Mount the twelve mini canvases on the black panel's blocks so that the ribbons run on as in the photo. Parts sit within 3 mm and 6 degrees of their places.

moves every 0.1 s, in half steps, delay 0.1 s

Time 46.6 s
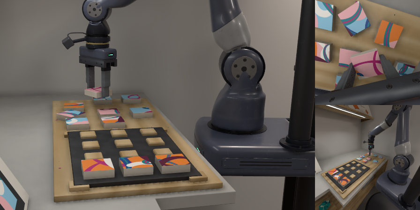C514 R461569541500600501430499571054e528460540

R516498371498522499500
R518500365500524500500
R516500364500524500500
R515500366497522500500
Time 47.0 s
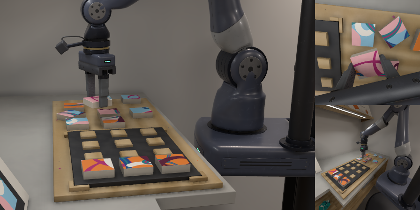C514 R465569512500600501443499582054e530460531

R516500368497522500500
R516500368497522500500
R516502364498522499500
R515504366498522499500
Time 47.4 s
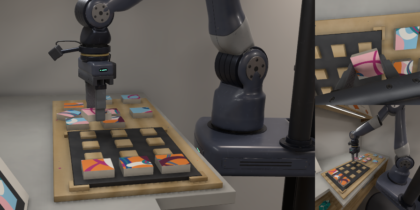C514 R469569479500600501459499591054e527464517

R514508374497522500500
R513512389497520500500
R511512412498516499500
R507512439498510499500
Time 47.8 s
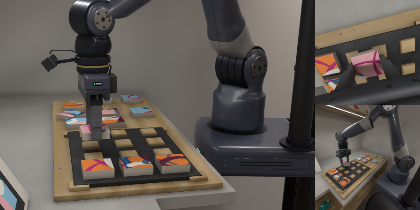C514 R471572455500600501473499596054e523469504

R505508466499506502500
R502504487
hold
R499498502498500499500
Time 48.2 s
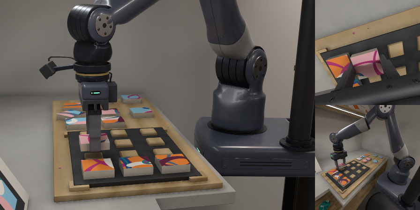C514 R472573450500600500476500597054e523471501

hold
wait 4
R502498504
hold
hold
